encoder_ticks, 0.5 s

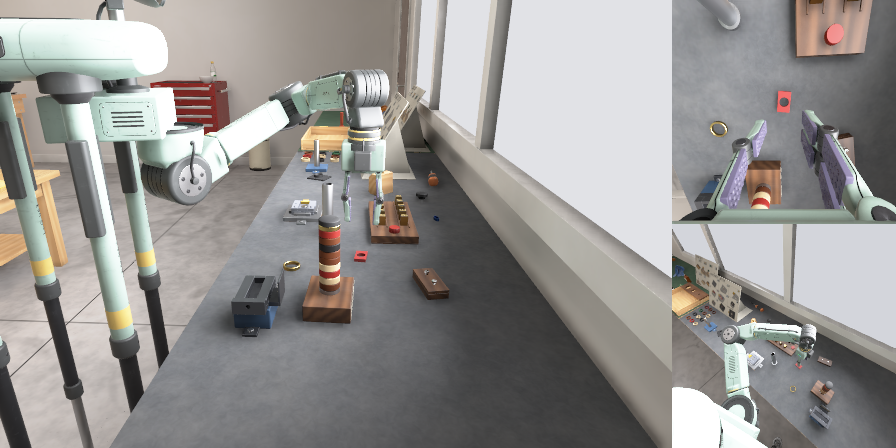R joints -43 108 72 116 -115 -98 28, 600 -136 109, 0 0 -100, 96 -29 0, 45. Torso joints 601. Base. Camera 377 -976 417, 18 92 -36, 98 -20 0
1562,3278,2862,3372,743,936,2371,45,601,0,0,2048

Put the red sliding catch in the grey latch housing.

1571,3240,2912,3412,797,976,2378,45,601,0,0,2048
